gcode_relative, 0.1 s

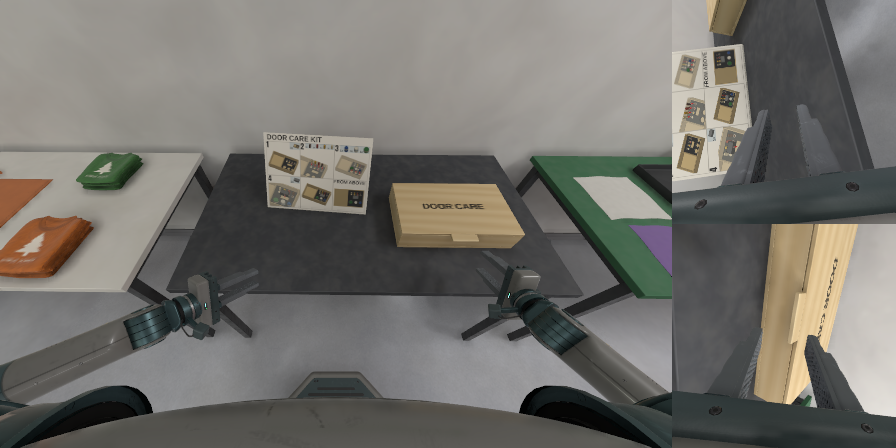R 477 -445 131, 86 -1 -51, 51 -1 86, 50. L 435 246 114, 65 -57 -50, -57 7 -82, 31. Base. Head 0 52. Camera 127 0 769, 62 0 -79, 0 -100 0

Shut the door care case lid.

M2
